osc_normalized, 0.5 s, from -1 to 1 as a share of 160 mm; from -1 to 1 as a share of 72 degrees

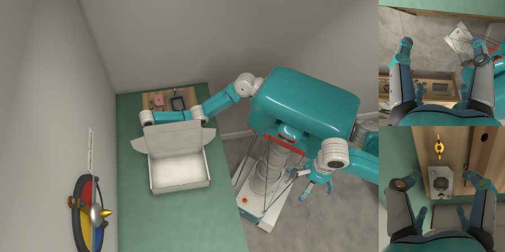R 372 -638 935, -1 1 -100, 13 99 1, 99, tips 0 -56 123, 57 0 123, 0 57 123, -57 0 123. L 401 122 1388, 0 0 -100, 0 -100 0, 126, tips 0 73 123, 73 0 123, 0 -73 123, -73 0 123. Base. Camera 901 -24 2310, -44 -30 -85, -53 85 -2

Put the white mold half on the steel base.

[0.017, 0.003, -0.089, 0.000, 0.000, 0.000, -0.42, 0.000, 0.038, 0.006, -0.053, 0.000, 0.004, 0.000, -0.053, 0.004, 0.053, 0.000, 0.004, 0.000, 0.000, 0.000, 0.000, 0.000, 0.000, -1.00, 0.000, 0.000, 0.000, 0.000, 0.000, 0.000, 0.000, 0.000, 0.000, 0.000, 0.000, 0.000, 0.000, 0.000, 0.000]
